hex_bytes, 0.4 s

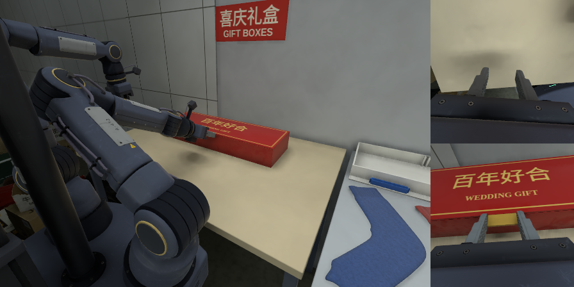R -44 351 823, 51 47 72, 82 0 -57, 50. L -352 253 812, 6 100 6, 70 0 -71, 46. Base. Camera 433, -1 44 90, 100 3 0

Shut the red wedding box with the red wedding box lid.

80080080080080080066C800800800800800800945800800800
